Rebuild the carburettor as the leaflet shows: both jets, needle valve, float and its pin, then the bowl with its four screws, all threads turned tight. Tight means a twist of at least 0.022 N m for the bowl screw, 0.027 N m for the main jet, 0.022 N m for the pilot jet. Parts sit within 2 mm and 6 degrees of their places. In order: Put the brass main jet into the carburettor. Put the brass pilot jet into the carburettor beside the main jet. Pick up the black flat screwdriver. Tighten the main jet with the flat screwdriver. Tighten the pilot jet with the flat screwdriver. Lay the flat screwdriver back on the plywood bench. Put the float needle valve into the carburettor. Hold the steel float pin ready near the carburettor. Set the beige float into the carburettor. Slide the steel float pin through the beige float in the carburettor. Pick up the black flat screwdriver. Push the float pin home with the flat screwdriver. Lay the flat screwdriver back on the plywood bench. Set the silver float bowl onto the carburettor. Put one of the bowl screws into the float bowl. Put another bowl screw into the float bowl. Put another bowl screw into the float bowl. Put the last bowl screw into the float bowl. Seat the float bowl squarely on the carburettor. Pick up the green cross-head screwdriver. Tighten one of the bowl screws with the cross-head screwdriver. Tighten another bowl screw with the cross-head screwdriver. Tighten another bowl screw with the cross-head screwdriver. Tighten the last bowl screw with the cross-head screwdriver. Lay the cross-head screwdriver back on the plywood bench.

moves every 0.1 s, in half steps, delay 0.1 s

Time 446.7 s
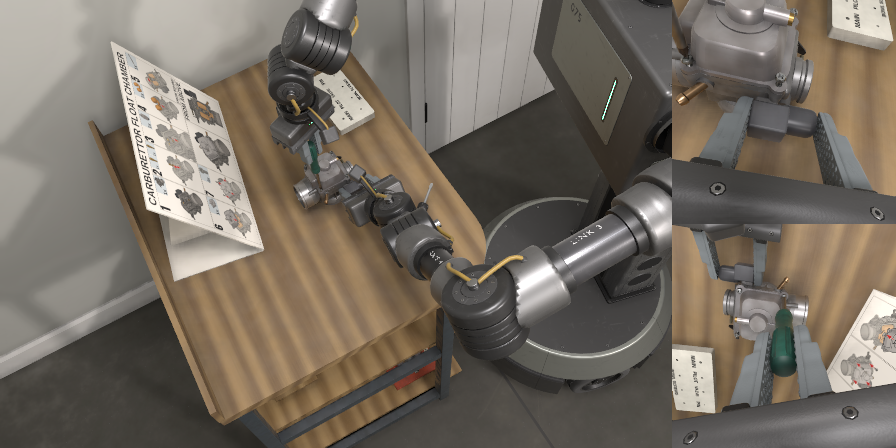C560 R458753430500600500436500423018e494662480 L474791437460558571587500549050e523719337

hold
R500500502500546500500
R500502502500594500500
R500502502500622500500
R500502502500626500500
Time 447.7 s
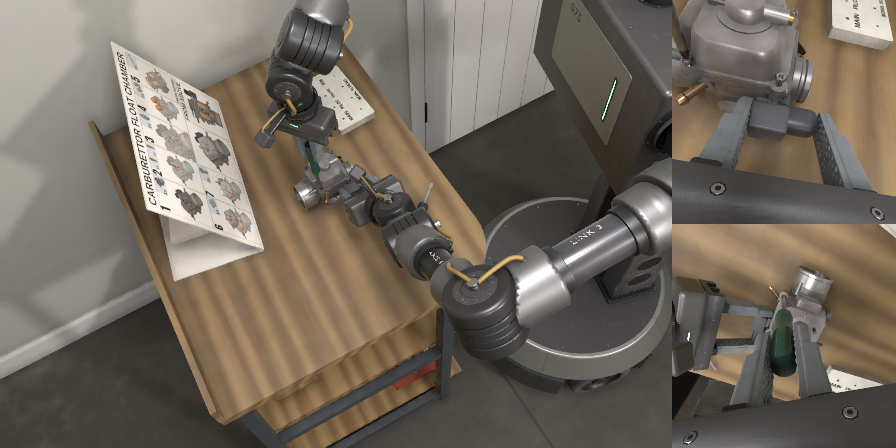C560 R457753430500600499422501563018e489670483 L473791437460558572587500549050e523719336

R502500500502628500500e501500496
R500500502502628498500e501500496
R500500502500626498500e501500496
R502500502502626500500e500502498
R502500500502626500500e503498496
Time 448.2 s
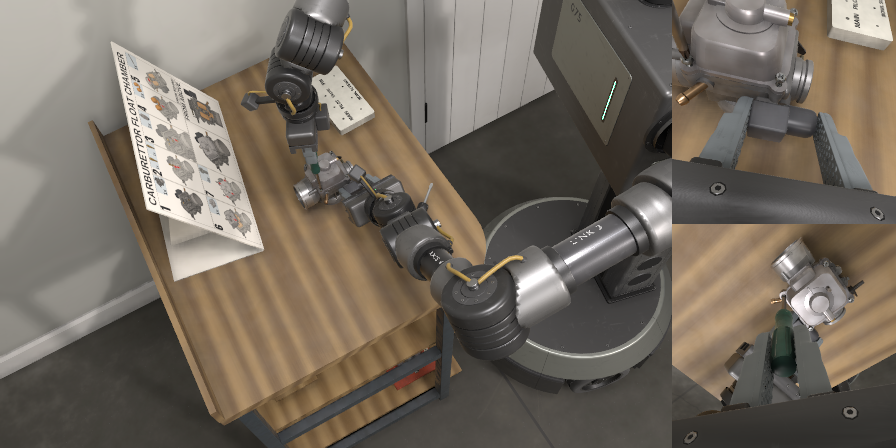C560 R458753430500600499518501598018e489670483 L473791437460558572587500548050e523719336

R502500500502628500500e503498494
R500500502502628498500e501502496
R500500502502628498500e501502496
R500500502500628498500e500500498
R502502500502626500500e501500496
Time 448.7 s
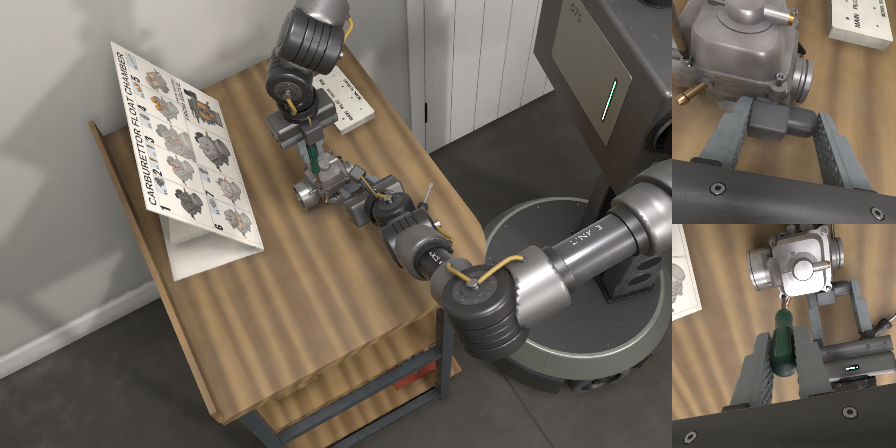C560 R457753430500600499595500531018e489670483 L473791437460558572588500548050e523719337

R502500500502628500500e503498496
R502500500502628498500e503498496
R500500502500620498500e501500496
R500500502500580498500
R502502502502536500500
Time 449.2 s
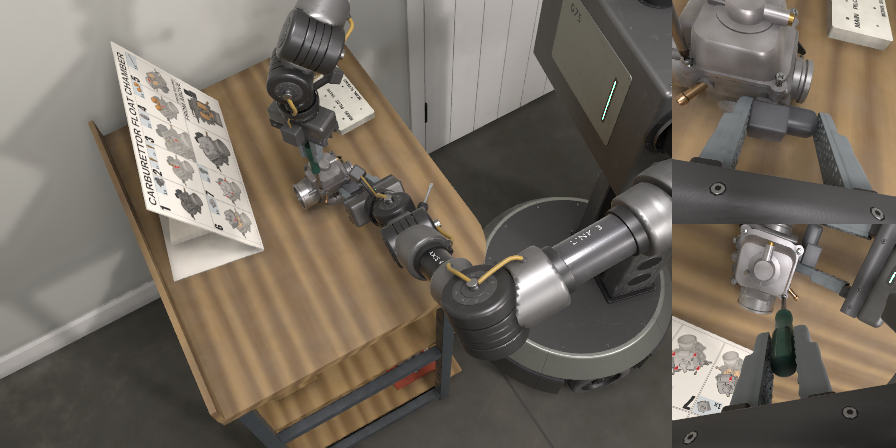C560 R458753430500600499582500443018e489670483 L473791437460558572587500548050e523719337

R502500500502508500500
hold
R500494502
R500488502
R500486502
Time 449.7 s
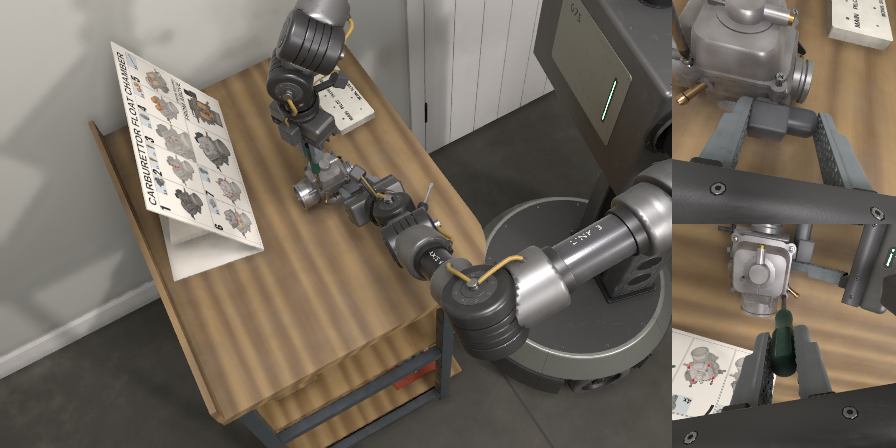C560 R458753430500600500577500437018e489670483 L474791437460558572587500548050e523719337

R502490498500492500500
R502496498500452500500
R502498498500406500500
R500498498500380500500
R500500500500374500500
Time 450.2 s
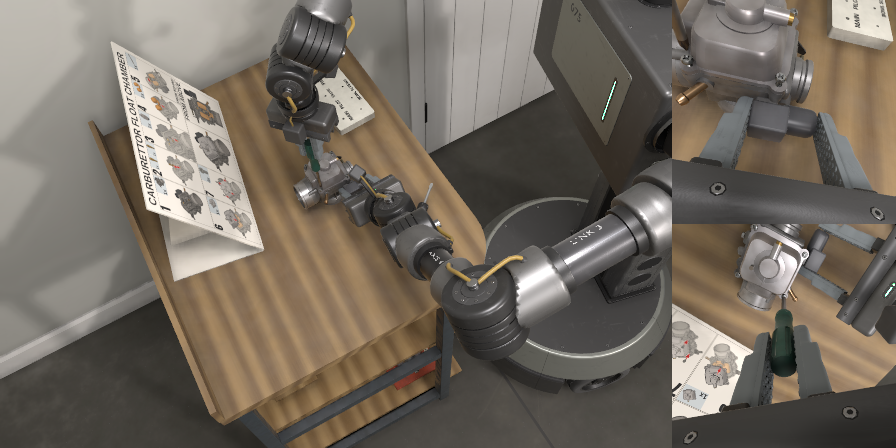C560 R458751430500600500596500472018e490668482 L474791437460558572587500549050e523719336

R500500500500374500500
R502500502500374500500
R500498500500372502500
R500498500500372502500e504492501
R500500500500372500500e500502502
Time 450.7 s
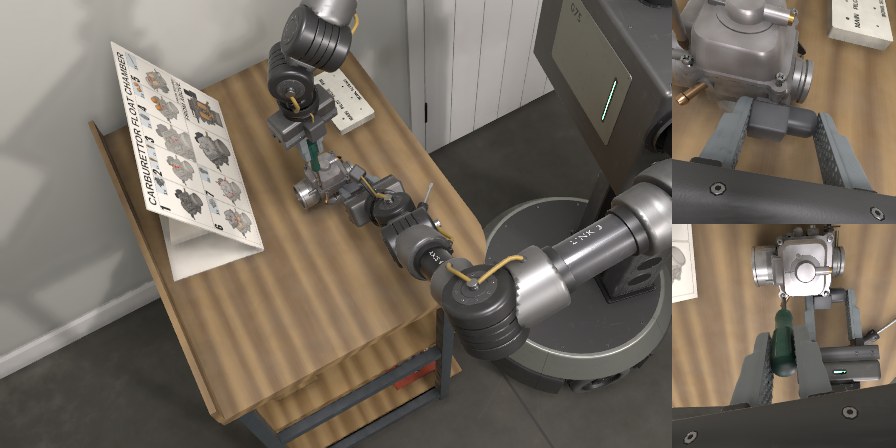C560 R458751430499600500563500577018e494662481 L474791437460558572587500549050e523719337

R500500502500372500500e498502502
R500500502500374500500e500498500
R500498500500374500500e500500500
R500498500500376500500e498502500
R500498500500372500500e500500498
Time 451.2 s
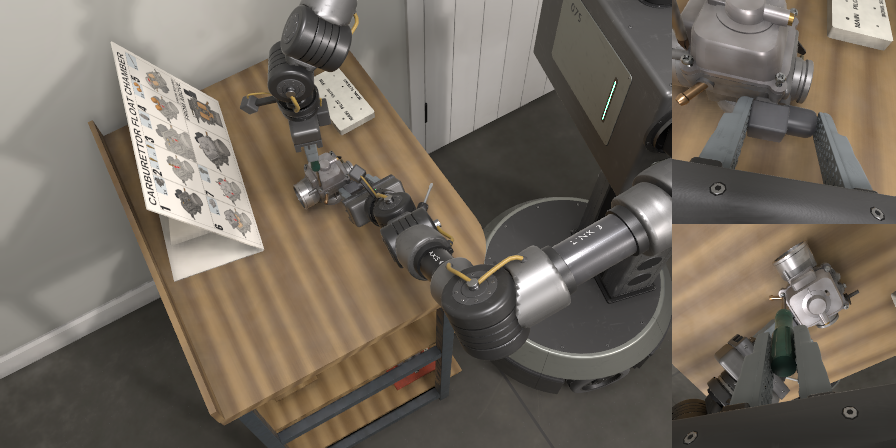C560 R458751430500600500463500593018e494663481 L474791437460558572587500549050e523719336

R500500500500372500500e500500500
R500500500500372500500e500500500
R500500500500374500500e500500500
R500498498500374500500e500502500
R500500500500372500500e500500498
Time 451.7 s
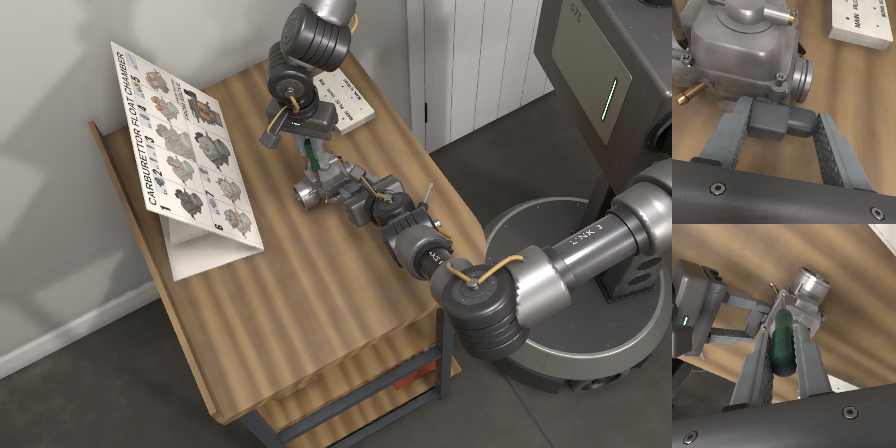C560 R458751430500600500401500511018e494663481 L474791437460558572587500549050e523719336

R500498500500372500500e500500500
R500500500500372500500
R500500500500382500500
R500498500500420500500
R502498500500464500500
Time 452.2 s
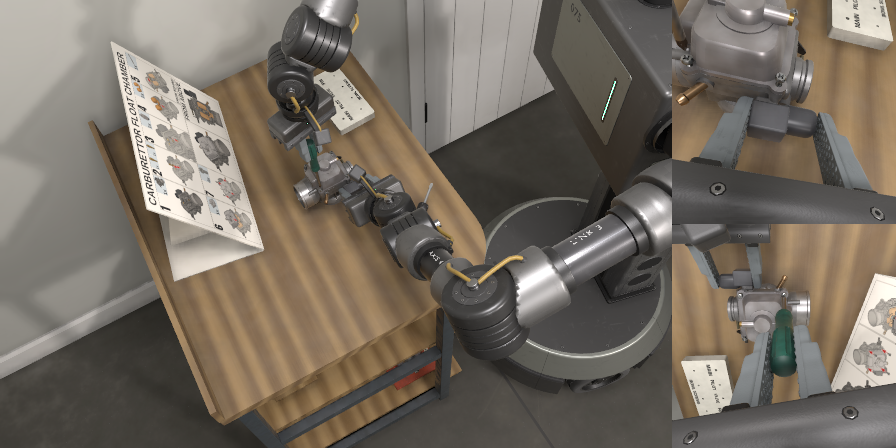C560 R458751430500600500434500425018e495661480 L474791437460557572587500549050e523719336

R500500500e495504503
R500502500
R500502500
R500504500
R500506500
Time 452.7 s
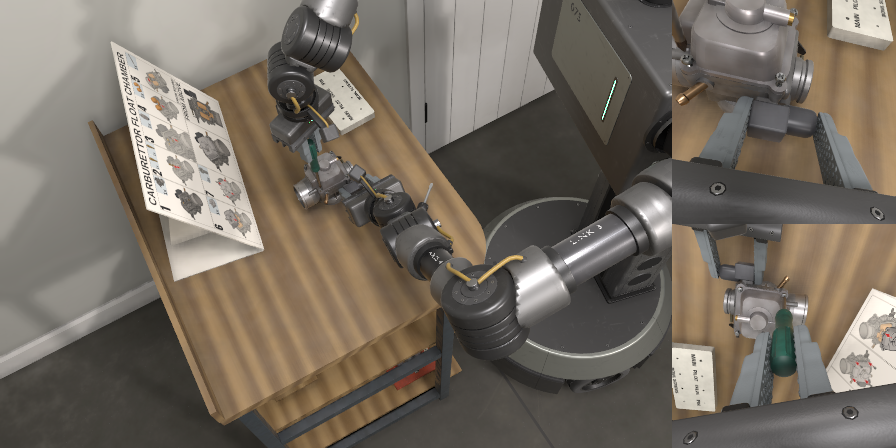C560 R458752430500600500437500423018e495661480 L473791437460558572587500549050e523719337

R500508500
R500506500
hold
hold
hold
R500494502
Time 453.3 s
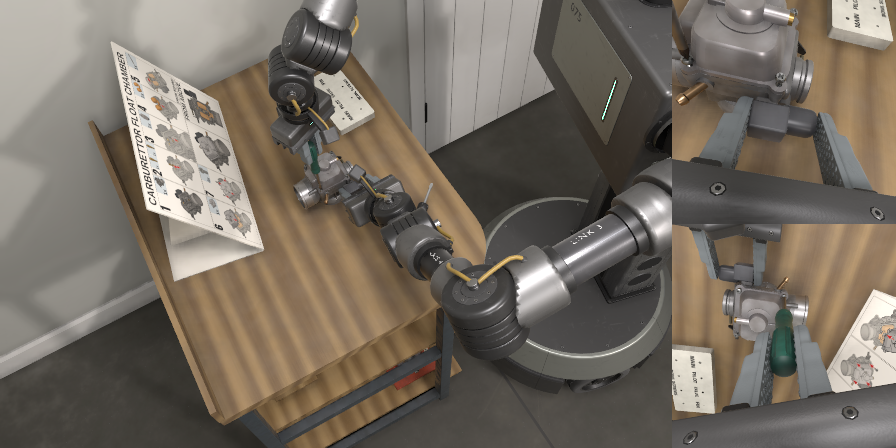C560 R458753430500600500437500423018e494662480 L473791437460558572587500549050e523719337

R500490502
R500488502
R502488500
R500478500
R500468500
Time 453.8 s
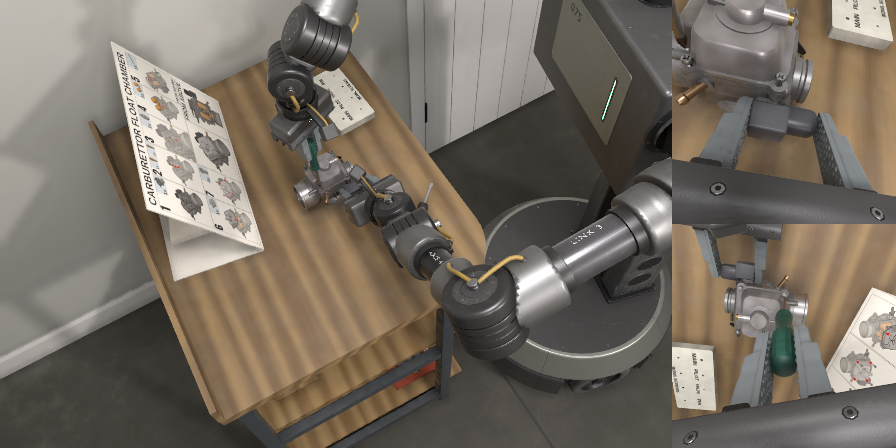C560 R458751430500600500437500423018e495661480 L473791437460558572587500549050e523719337

R500472500
R502486500
hold
hold
hold
hold
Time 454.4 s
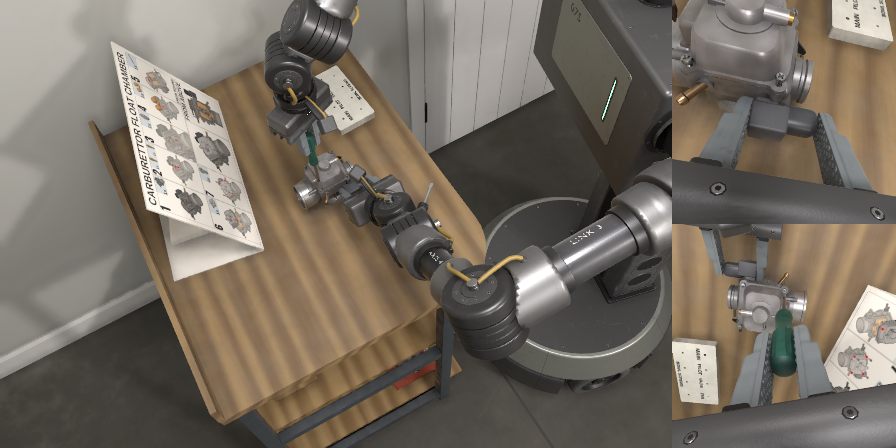C560 R458747430500600500437500423018e496658480 L473791437460558572587500549050e523719337

R500512500500510500500
R500524500500522500500
R500530500500528500500
R500526498500526500500
R500516498500516500500
hold
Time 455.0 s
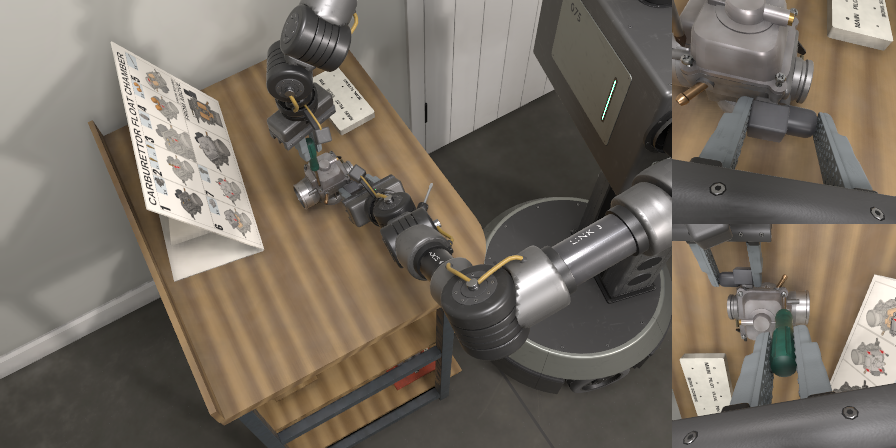C560 R457752430500600500425500434018e494662480 L473791437460558571587500549050e523719336

hold
R502500500
R500502500
R500502500
R500506500
R502508500
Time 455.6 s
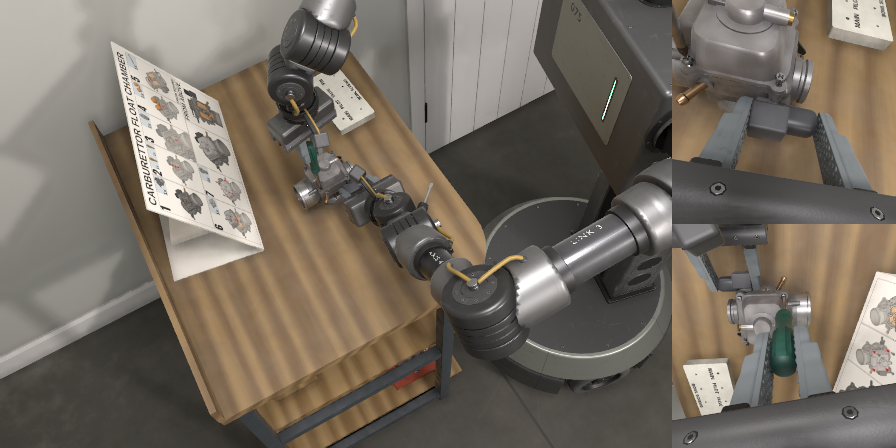C560 R457753430500600500423500436018e494663480 L473791437460558572587500549050e523719337

hold
R500504500
hold
hold
R500506500500548500500
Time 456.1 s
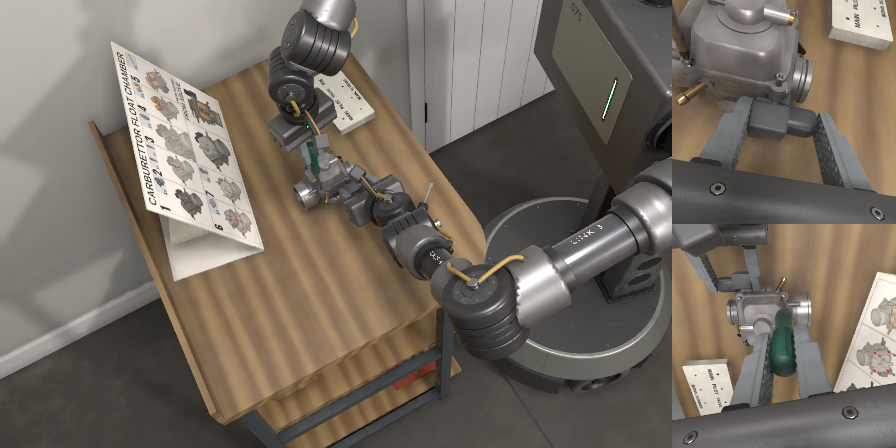C560 R457753430500600500423500436018e493663480 L473791437460558572587500549050e523719337

R500506500500596500500
R500506502498626500500
R500506502498628500500
R500506500498628500500
R500506500500628498500e489524504
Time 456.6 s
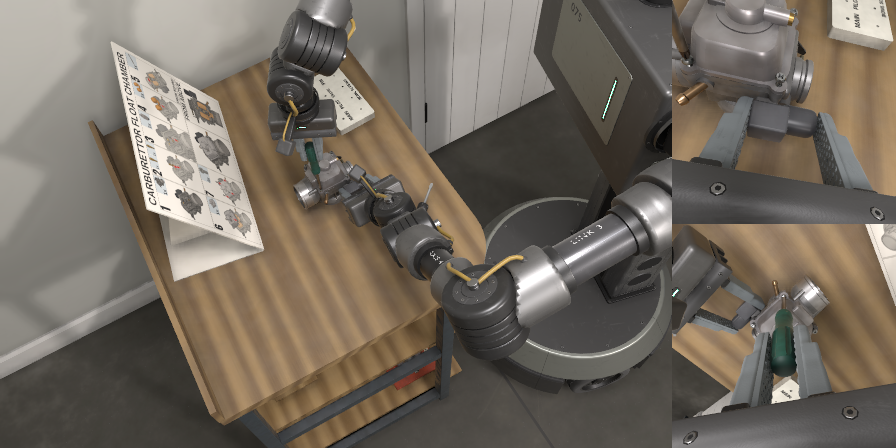C560 R458753430500600500401500512018e490668482 L474791437460558572587500549050e523719337

R500506500500628498500e494514501
R502506500500630500500e498504502
R502506500500628500500e500500500
R502506500500630500500e500502500
R500506498500630498500e498506498
